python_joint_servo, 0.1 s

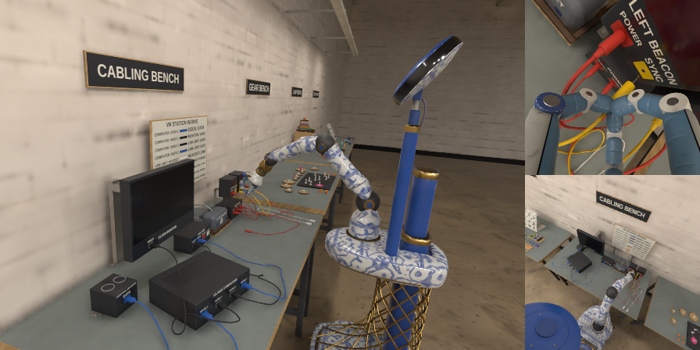R joints -9 36 -26 86 39 31 28, 712 -76 162, 56 0 -83, 35 -90 24, 0, tips 0 -8 134, 5 4 130, -7 7 134. Torso joints 529. Base. Camera 97 1527 702, 30 -92 -24, -95 -32 6
arm.servo_j([-0.159, 0.629, -0.450, 1.503, 0.680, 0.538, 0.497])
arm.gripper.move(0.000)
arm.move_thumb(0.000, -0.008, 0.134)
arm.move_index(0.005, 0.004, 0.130)
arm.move_middle(-0.007, 0.007, 0.134)
torso.move(0.529)
base.move(0.000, 0.000, 0.000)

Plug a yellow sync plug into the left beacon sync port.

arm.servo_j([-0.161, 0.644, -0.455, 1.474, 0.676, 0.552, 0.512])
arm.gripper.move(0.012)
arm.move_thumb(0.000, 0.010, 0.119)
arm.move_index(-0.012, -0.007, 0.113)
arm.move_middle(0.015, -0.009, 0.110)
base.move(0.000, 0.000, -0.001)
